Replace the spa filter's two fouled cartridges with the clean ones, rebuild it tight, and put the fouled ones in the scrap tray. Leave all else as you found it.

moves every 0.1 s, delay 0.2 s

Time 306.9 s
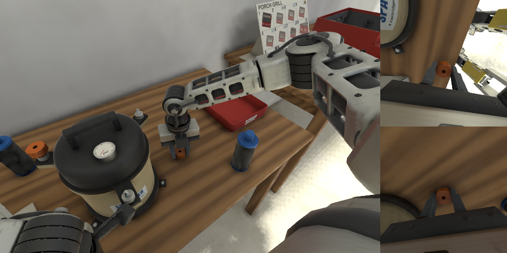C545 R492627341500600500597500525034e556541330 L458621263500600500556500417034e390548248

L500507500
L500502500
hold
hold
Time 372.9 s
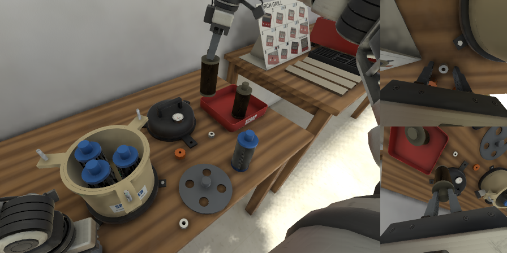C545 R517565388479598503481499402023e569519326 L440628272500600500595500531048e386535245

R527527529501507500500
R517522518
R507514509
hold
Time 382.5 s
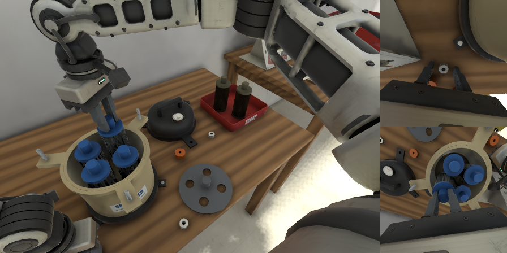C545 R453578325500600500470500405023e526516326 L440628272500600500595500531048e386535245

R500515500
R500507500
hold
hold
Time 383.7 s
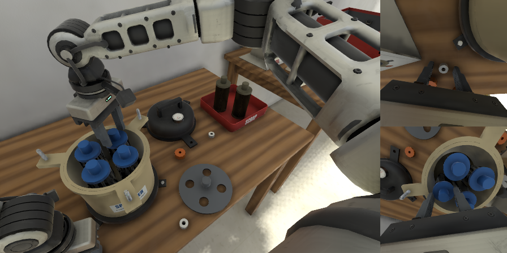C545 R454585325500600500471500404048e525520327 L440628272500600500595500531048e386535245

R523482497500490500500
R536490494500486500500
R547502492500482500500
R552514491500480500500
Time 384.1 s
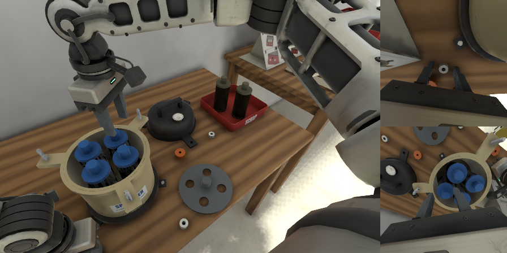C545 R460576324499600500481500402048e531515328 L440628272500600500595500531048e386535245

R553525491500479499500
R552532490499479499500
R550536489499478499500e543515497
R547538489500478499500
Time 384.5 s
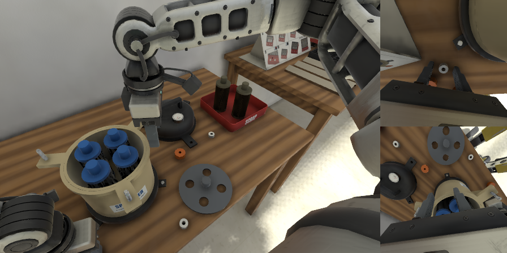C545 R482583320499600500511501401048e551518330 L440628272500600500595500531048e386535245

R544539490500479500500
R542540491500480500500
R534536492500483500500
R522528495500489499500
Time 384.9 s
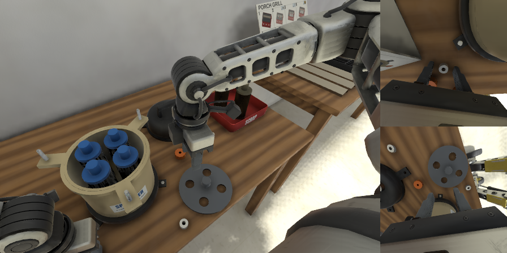C545 R502599316499600500542500409048e569525327 L440628272500600500595500531048e386535245

R511518498500495499500
R504508499
hold
hold
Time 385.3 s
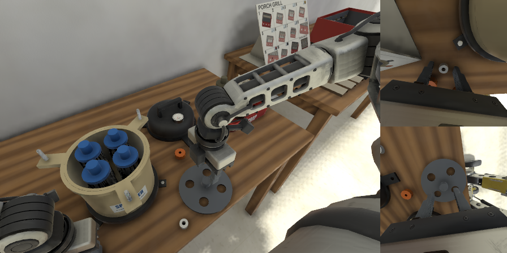C545 R511610314500600500554500416048e578531324 L440628272500600500595500531048e386535245

hold
R499511500
R499523500
R500529500
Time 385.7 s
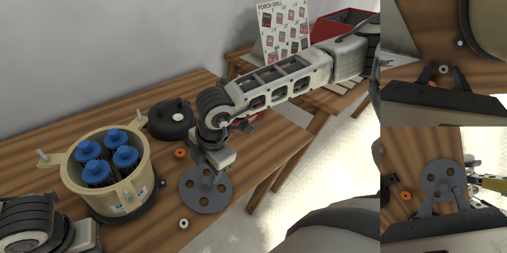C545 R511610314500600500554500416048e578532324 L440628272500600500595500531048e386535245

R500527501e492509503
R500521500
R499514500
R500507500
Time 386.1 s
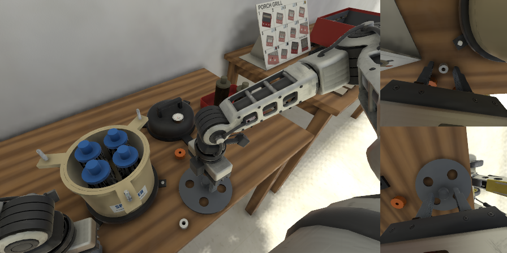C545 R510622314500600500554500416048e575536326 L440628272500600500595500531048e386535245

hold
hold
hold
R500500500500500500460
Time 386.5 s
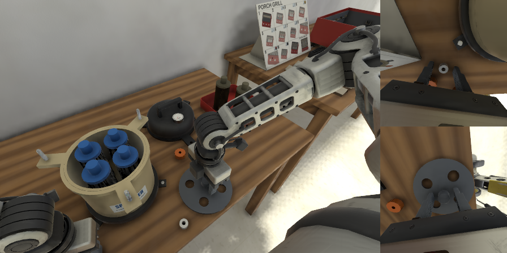C545 R510625314500600500554500416048e574538326 L440628272500600500595500531048e386535245

R500500500500500500460
R500500500500500500470
hold
R500491500
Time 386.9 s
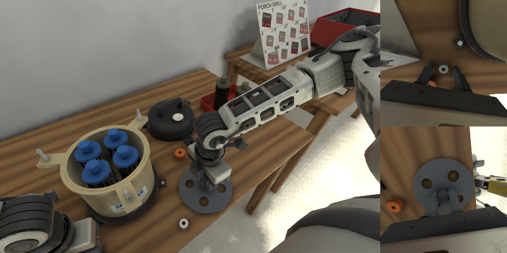C545 R510625314500600500554500416025e574538326 L440628272500600500595500531048e386535245

R500477500
R497460501
R494447500
R491441501
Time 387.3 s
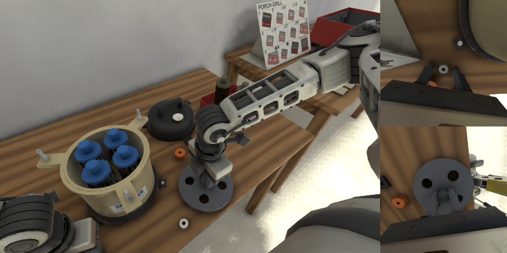C545 R510618314500600500554500416025e575536325 L440628272500600500595500531048e386535245

R488440501e497471499
R482442501e490472502
R475444500e480473504
R467451500e470474506
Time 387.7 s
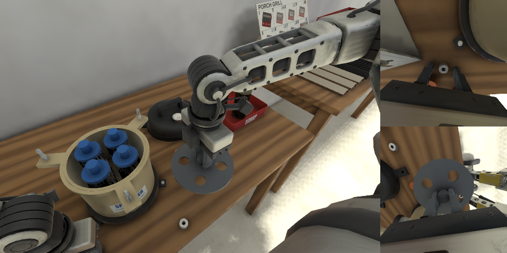C545 R506593314500600500554500416025e576525325 L440628272500600500595500531048e386534245

R460460500e461476506
R452470500e453481506
R445480499e446486504
R440490499e441492501
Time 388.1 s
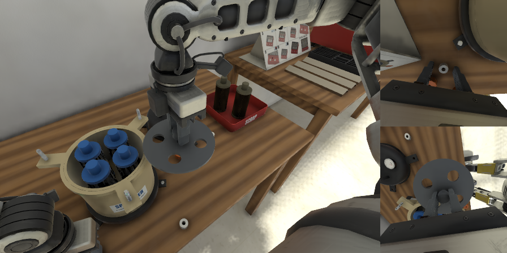C545 R491573314501600500554500416025e564514327 L440628272500600500595500531048e386535245

R438497499500500501500e441496497
R442503499
R449507499
R462510500
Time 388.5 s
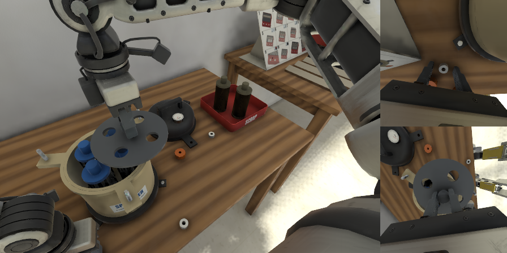C545 R466569314501600499554499416025e539510327 L440628272500600500595500531048e386535245

R478514501
R491512501
R497506501
hold
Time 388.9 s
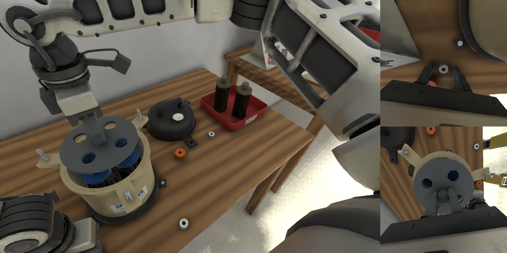C545 R452574314500600500554499416025e523513325 L440628272500600500595500531048e386535245

hold
R501500500
R501503500
R501508500
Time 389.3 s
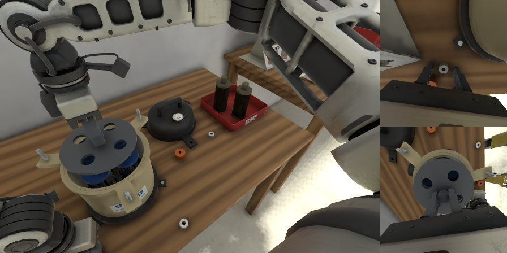C545 R451575314500600500554500416025e522514325 L440628272500600500595500531048e386535245

R501513501
R501514501
R501514500
R500512500
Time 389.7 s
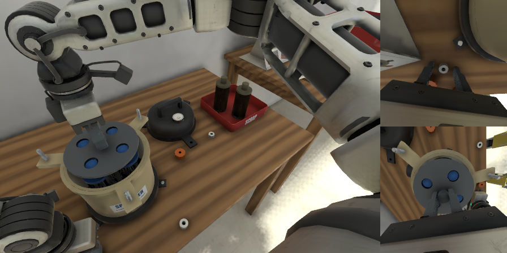C545 R452579314500600500554500416025e522515325 L440628272500600500595500531048e386535245

R500508500
R500504500
hold
R500501499500500500500
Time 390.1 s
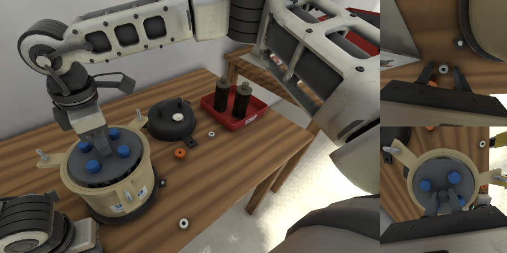C545 R452583314500600500554500416025e522518326 L440628272500600500595500531048e386535245

hold
hold
R500501500500500500523
hold
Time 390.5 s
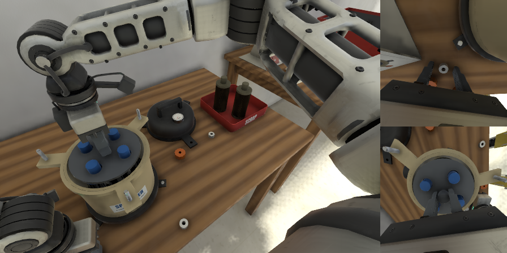C545 R452583314500600500554500416025e522518326 L440628272500600500595500531048e386535245

hold
hold
R500493500
R500482500
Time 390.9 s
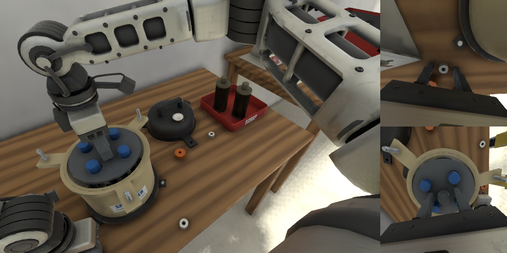C545 R452584314500600500554500416048e522518326 L440628272500600500595500531048e386535245

R501476503
R504478509
R510481521
R517482536500499500500
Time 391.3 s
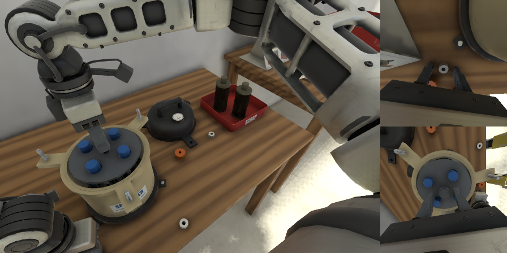C545 R452576315500600500554500416048e523515325 L440628272500600500595500531048e386535245

R522485546
R524490551500499500500
R523499553500499500500
R523510553500498500500
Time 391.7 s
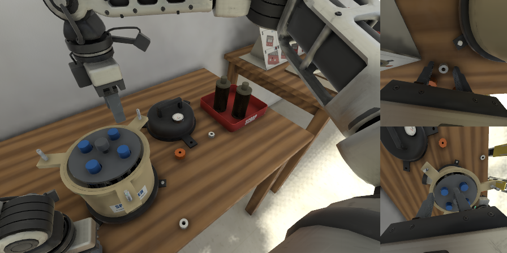C545 R460569331500600500555500416048e531513327 L440628272500600500595500531048e386535245

R522519552
R521524550e506514504
R520527550501499500500e501514503
R519529549501498500500
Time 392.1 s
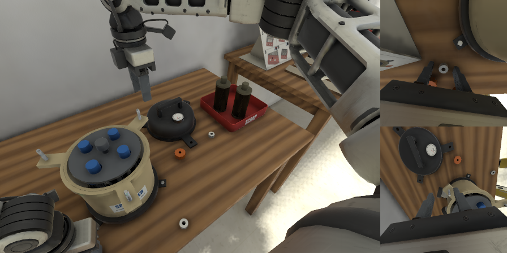C545 R470574353500600499557499418048e538518329 L440628272500600500595500531048e386535245

R518529546
R518528542500499500500
R514525534
R508521521501499500500
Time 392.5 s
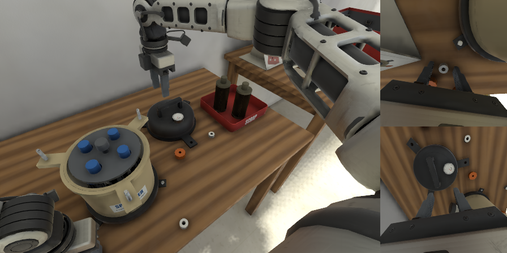C545 R478586373500600499558499419048e536525330 L440628272500600500595500531048e386535245

R503514510
R500506503
hold
hold
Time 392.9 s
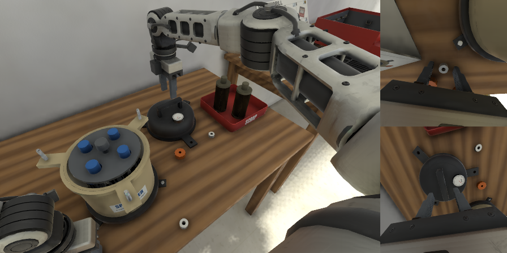C545 R482594381500600500559500419048e532531330 L440628272500600500595500531048e386535245

hold
R500511500
R499523500
R499530499500499500500
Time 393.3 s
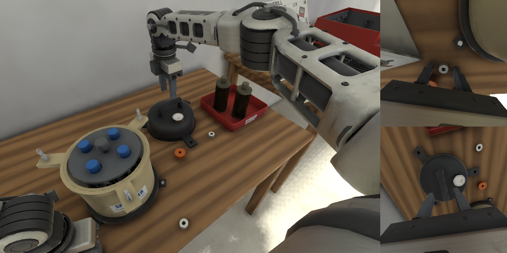C545 R482594381500600500559500419048e532531330 L440628272500600500595500531048e386535245

R499528500
R499522500
R499515500
R500507500
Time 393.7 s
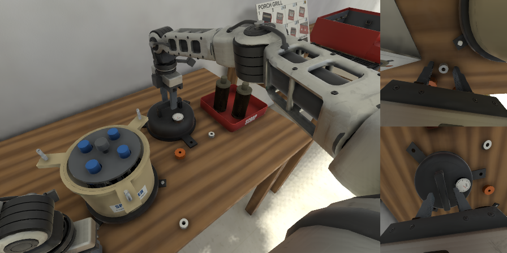C545 R481606381500600500560500420048e530537330 L440628272500600500595500531048e386535245

hold
hold
hold
R500500500500500500460
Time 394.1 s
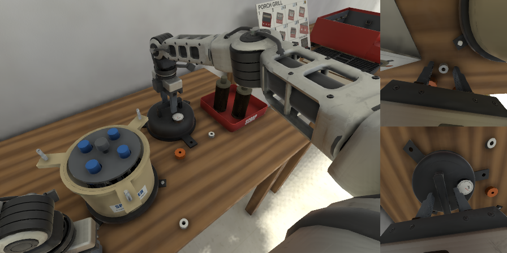C545 R481609381500600500560500420048e529539329 L440628272500600500595500531048e386535245

R500500500500500500460
R500500500500500500460
hold
hold
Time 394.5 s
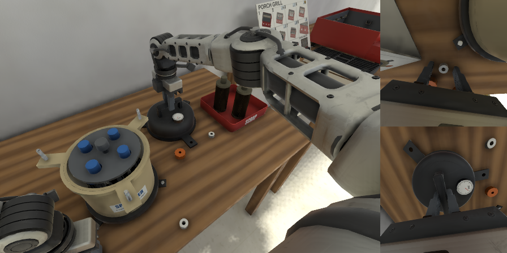C545 R481609381500600500559500420018e529539329 L440628272500600500595500531048e386535245

hold
R500491500
R500475500
R498456499
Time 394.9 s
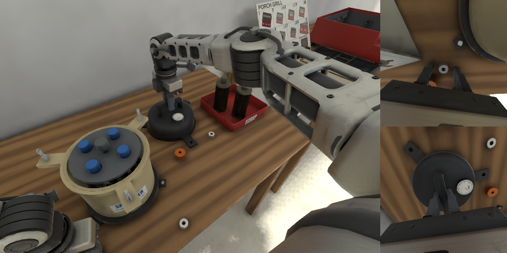C545 R481609381500600500559500419018e529539329 L440628272500600500595500531048e386535245

R497444496
R494440494
R493441493
R489444490
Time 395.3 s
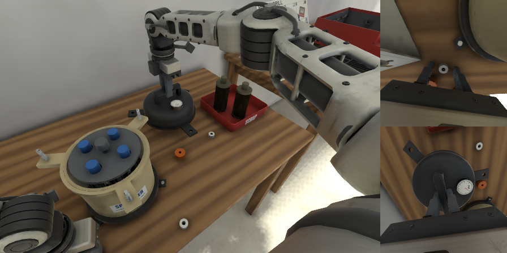C545 R480591380500600500560500420018e532531330 L440628272500600500595500531048e386535245

R487445487
R485447483
R483449478500501500500
R481456470
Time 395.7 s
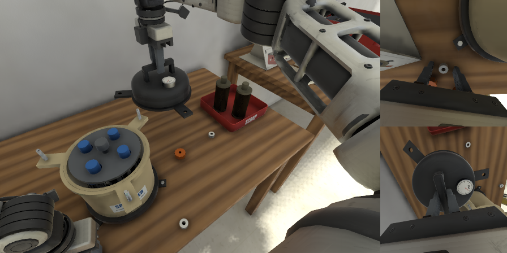C545 R476567375500600500559500420018e530520328 L440628272500600500595500531048e386535245

R479464462e497478493
R479474456e501480494
R479483451e503485495
R481493448e502490497
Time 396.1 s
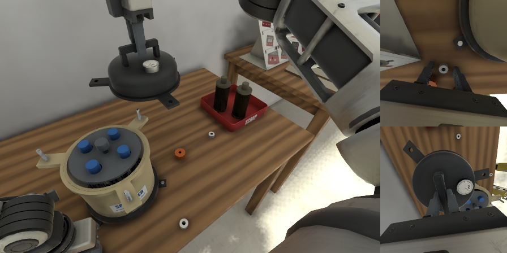C545 R467550362500600500559500419018e528510325 L440628272500600500595500531048e386535245

R482500446e500494497
R483505446e497496497
R483508446e494497497
R484510448e491497496
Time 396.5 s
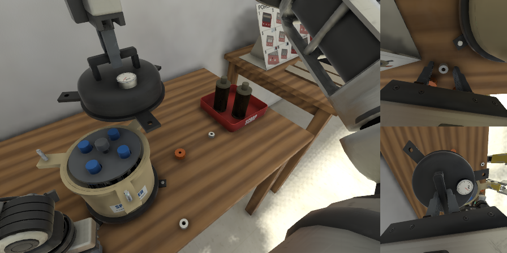C545 R459548339500600500559500419018e528505324 L440628272500600500595500531048e386535245

R487513451e489499496
R490515461e490501497
R494515476e493503499
R497511489
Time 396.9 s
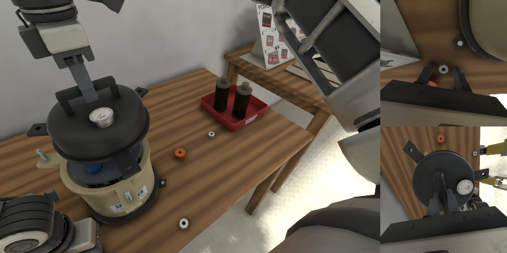C545 R453553320500600500559500419018e525504322 L440628272500600500595500531048e386535245

R499505497
hold
hold
hold
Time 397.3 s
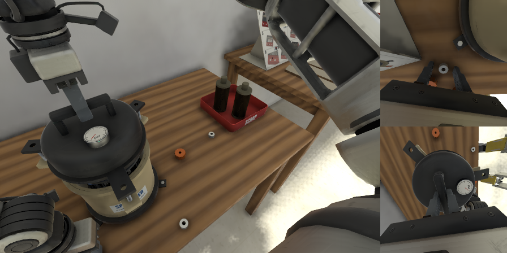C545 R451558313500600500559500419018e523506322 L440628272500600500595500531048e386535245

R501503500
R501509500500501500500
R501512500
R500512501
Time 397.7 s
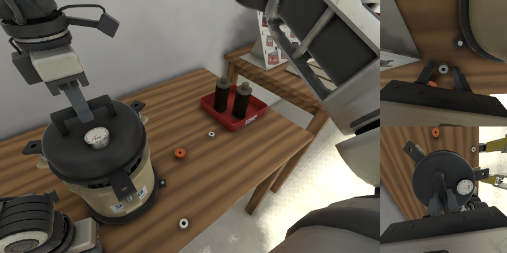C545 R451560314500600500559500419018e523506322 L440628272500600500595500531048e386535245

R500512500
R500511500
R500510500
R500508500
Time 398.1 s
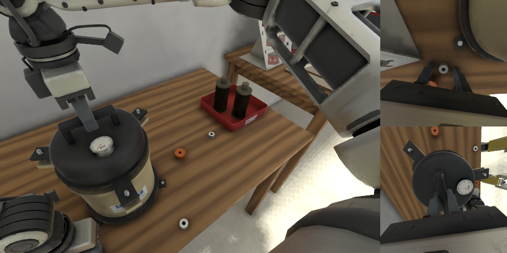C545 R451566314500600500558500419018e523509323 L440628272500600500595500531048e386535245

R501504499
hold
R500499500
hold
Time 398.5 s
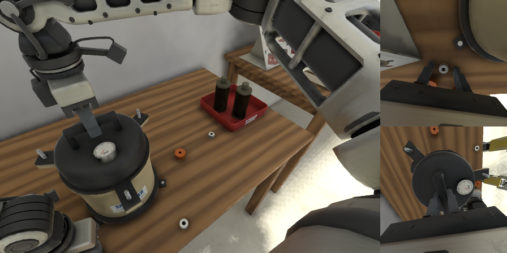C545 R451569314500600500558500419018e523511324 L440628272500600500595500531048e386535245

R500500500500500500530 L500500500500500500460
L500500500500500500460
L500500500500500500470
hold
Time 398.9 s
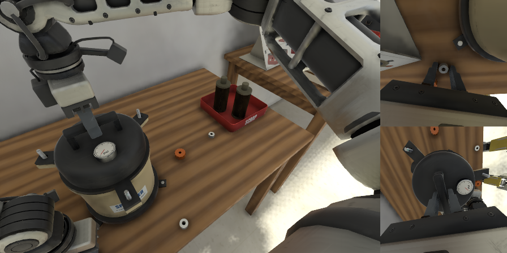C545 R451569314500600500558500419038e523511324 L440628272500600500595500531020e386535245

R500498500 L500498500
R500487500 L498485500
R501476499 L495469501e494477490
R505472497 L489455503500497500500e492468483
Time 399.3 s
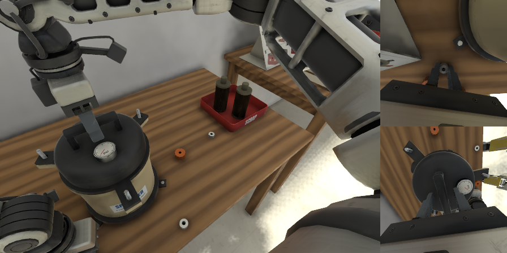C545 R451568314500600500558500419048e523510324 L440628272500600500595500531020e386535245

R512476494 L482447506500493500500e491466475
R525484487500499500500 L479444510500489500500e491468472
R538494480500497500500 L478445514499486500500e494473475
R547508476500495500500 L478447520499484500500e499476483
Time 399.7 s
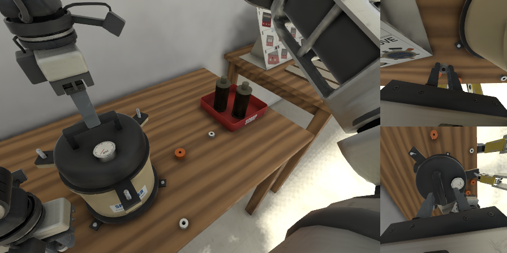C545 R455557312500600500558500419048e525505323 L435607274500600501593500537020e383522238

R550521475499492500500 L480450526499483500500e503479492
R548532476499491499500 L482455535500484500500e507482504
R543542477500491499500 L484460542500484500500e511484514
R536549480500491499500 L485467547500484501500
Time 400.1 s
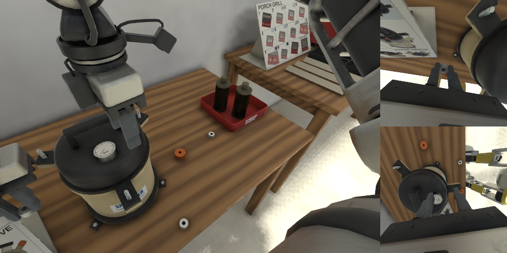C545 R472561303499600500564501423048e541505326 L427588282500600500583500555020e381512230

R530554483499491500500e513522506 L487475549500485501500
R524557485499491500500e505526506 L491489542500488500500
R519559486500491500500e499531507 L494501532501491500500
R514561489500491500500e492535505 L496512519501494501500
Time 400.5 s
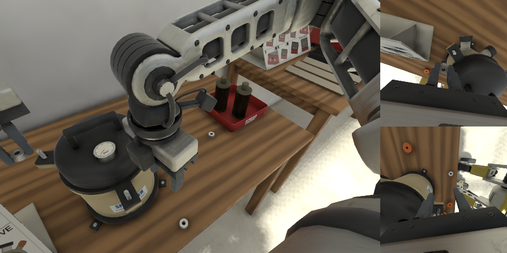C545 R489584293500600500575500434048e550513329 L420572304500600499567500575020e387507238

R510559491500491500500 L498517509
R506550495500493500500 L499513503500499500500
R502537498500496500500
R500520499500498500500
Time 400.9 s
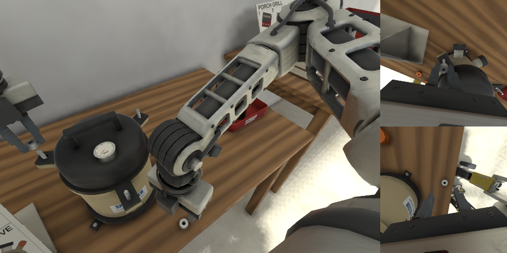C545 R495610288500600500583500444048e548528331 L419577311500600500561500579020e391509245

hold
R500500500
hold
R500501500 L500501500
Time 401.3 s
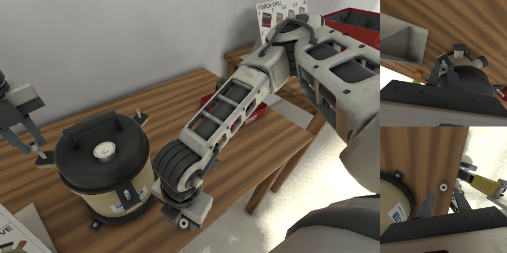C545 R495617288500600500584500446048e546535331 L419578311500600500561500579020e391510246

R500509501 L500506499
R501517501 L500512499501499500500
R501521500 L500515500
R500520500 L500515500500500500500
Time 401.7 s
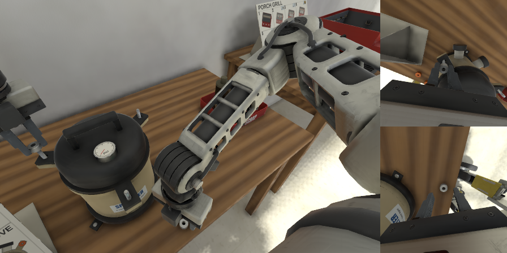C545 R495620288500600500584500446048e546536331 L419579311500600500561500579020e391510246

R500516500 L500514500
R500511500 L500511500
R500506500 L500506500
L500502500
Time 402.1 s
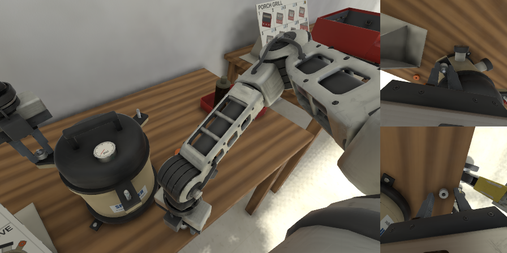C545 R495627288500600500584500446048e545541331 L419585311500600500561500580020e390513246

hold
hold
R500499500500500500460 L500500500500500500528
R500499500500500500460
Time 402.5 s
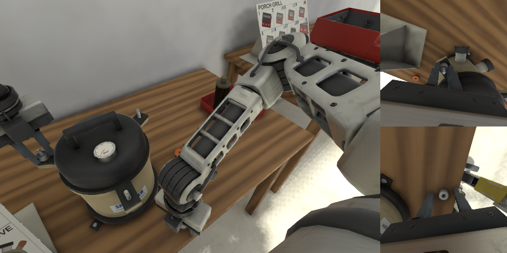C545 R495628288500600500584500446048e545542331 L419586311500600500560500580020e390514247

R500500500500500500467
hold
R501492501 L500493500
R501476501e503480502 L500480500
